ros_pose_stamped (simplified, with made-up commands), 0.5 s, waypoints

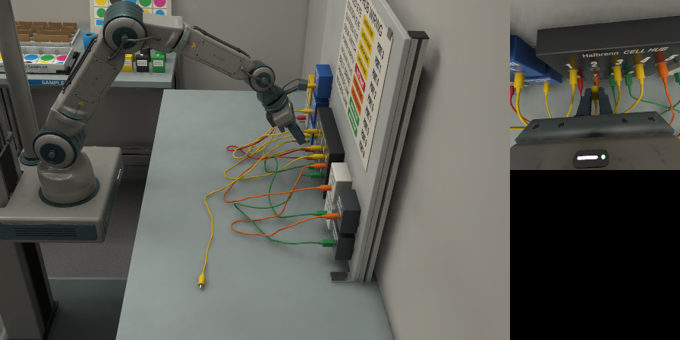R 703 44 131, 56 0 -83, 1 -100 0, 12. Base. Camera 495 -1257 968, 5 81 -59, 100 -3 4
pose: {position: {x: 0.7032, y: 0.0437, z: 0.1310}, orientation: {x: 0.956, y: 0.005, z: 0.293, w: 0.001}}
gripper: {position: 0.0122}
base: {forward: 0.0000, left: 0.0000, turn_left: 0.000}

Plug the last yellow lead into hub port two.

pose: {position: {x: 0.7084, y: 0.0427, z: 0.1332}, orientation: {x: 0.956, y: 0.005, z: 0.293, w: 0.001}}
gripper: {position: 0.0000}
base: {forward: 0.0000, left: 0.0000, turn_left: 0.001}
